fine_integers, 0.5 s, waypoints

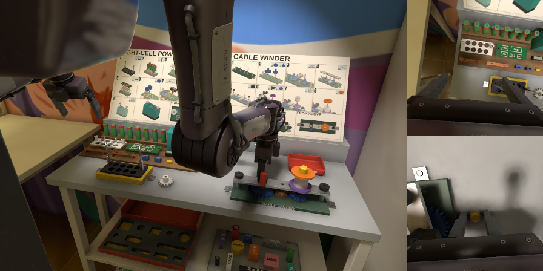R 436 -348 13, 0 0 -100, 100 -5 0, 34. L 409 218 184, 34 0 -94, 0 -100 0, 110. Base. Camera -238 -291 457, 89 16 -43, 19 -98 1
43608,-34845,1259,-22782,-21600,-36,3381,40860,21770,18359,30916,1,5452,11000,0,0,0

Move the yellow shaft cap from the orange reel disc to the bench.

42473,-36132,7985,-22799,-21579,-52,3381,40834,21772,18377,30914,2,5457,11000,2,-2,0
